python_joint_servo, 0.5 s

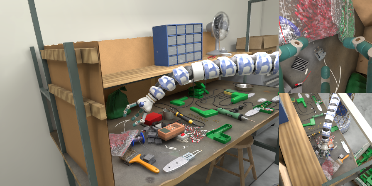R joints -63 33 30 -3 6 -12 38, 1046 116 128, 71 19 -67, 58 -71 41, 68, tips 0 -42 147, 36 21 146, -36 21 147. Torso joints 409. Camera 796 1071 555, 19 -94 -27, -98 -17 -9
arm.servo_j([-1.091, 0.575, 0.523, -0.050, 0.109, -0.213, 0.658])
arm.gripper.move(0.068)
arm.move_thumb(0.000, -0.042, 0.147)
arm.move_index(0.036, 0.021, 0.146)
arm.move_middle(-0.036, 0.021, 0.147)
torso.move(0.409)

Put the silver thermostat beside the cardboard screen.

arm.servo_j([-1.040, 0.559, 0.524, -0.034, 0.170, -0.227, 0.731])
arm.move_index(0.037, 0.021, 0.146)
torso.move(0.405)
